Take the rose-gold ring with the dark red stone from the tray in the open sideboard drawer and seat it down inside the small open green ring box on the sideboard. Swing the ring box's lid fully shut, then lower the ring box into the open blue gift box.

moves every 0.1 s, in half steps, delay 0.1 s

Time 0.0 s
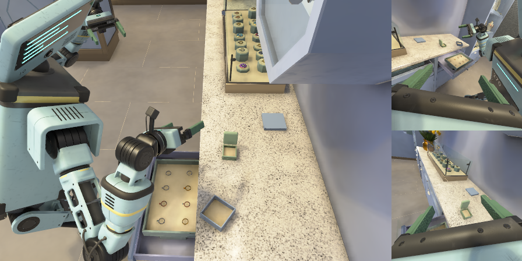C546 R485648402555534577581457461110e428693324 L406635516554533423419496442110e328677558

hold
R500496500 L500496500
R500484500e507492506 L499484498e496482501
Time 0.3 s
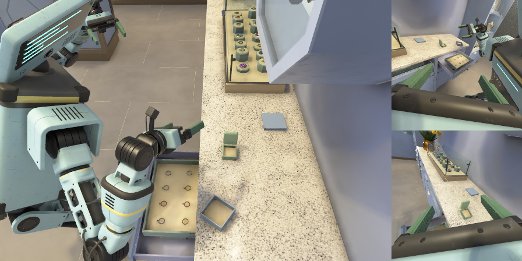C546 R485648402555534577581457461110e428693324 L406635516554533423419496442110e328677558

R499468498e509482512 L499468498e494462500
R499454498502500499500e509468512 L498454501502500499500e493448498
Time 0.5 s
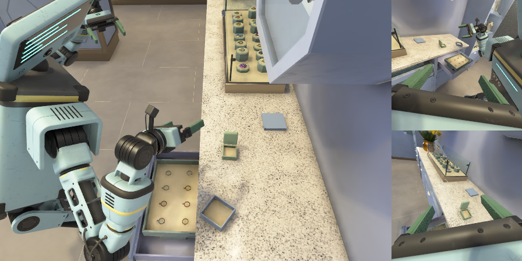C546 R485645402555533577581456461110e429692325 L406633516554533423419496442110e328675558

R499446498e512458508 L498446501e495444498
R498444501e515454505 L499442498e497442497
